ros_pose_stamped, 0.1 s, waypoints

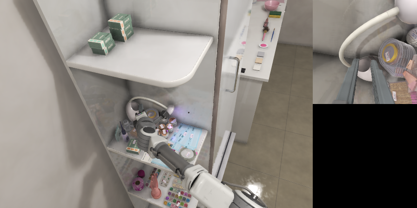R 644 -182 105, 55 -75 -37, -42 14 -90, 23. Camera 226 356 792, 39 -60 -70, -89 -43 -12
pose: {position: {x: 0.6442, y: -0.1819, z: 0.1054}, orientation: {x: -0.359, y: 0.747, z: -0.551, w: 0.103}}
gripper: {position: 0.0228}

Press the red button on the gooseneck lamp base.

pose: {position: {x: 0.6375, y: -0.1727, z: 0.1136}, orientation: {x: -0.359, y: 0.747, z: -0.550, w: 0.103}}
